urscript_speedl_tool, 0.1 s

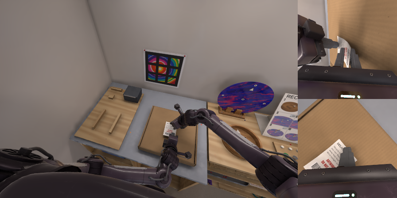R 158 715 411, -28 88 38, 80 0 60, 0. L 144 707 315, 25 55 80, -17 84 -52, 14. Base. Head 17 49. Camera 1580, 0 75 66, 100 0 0

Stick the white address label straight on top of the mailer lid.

speedl(in_tool([0.003, 0.001, 0.002, 0.00, 0.00, 0.00]), a=5) # right
rq_move(255) # right
speedl(in_tool([-0.004, -0.004, -0.067, 0.00, 0.00, 0.00]), a=5) # left
rq_move(222) # left
set_base([0.000, 0.000, 0.00])
set_head([0.00, 0.00])
